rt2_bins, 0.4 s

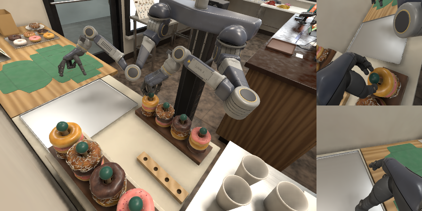R 540 -406 151, 31 40 -87, 79 -62 -1, 96, tips 15 -12 123, 24 106 124, 7 107 126, -10 41 66, -22 39 59. L 362 6 165, 0 0 -100, -77 64 0, 32, tips 15 -23 125, 24 -70 125, 6 -69 125, -10 -43 56, -22 -42 51. Base. Camera 868 415 689, -60 -42 -68, -64 76 9

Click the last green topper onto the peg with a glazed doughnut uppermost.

0 128 128 128 128 128 128 0 128 128 128 128 128 128 128 128 128 128 128 128 128 128 128 111 158 169 128 128 128 121 128 133 128 127 123 128 128 123 128 128 130 132 128 130 133 128 128 128
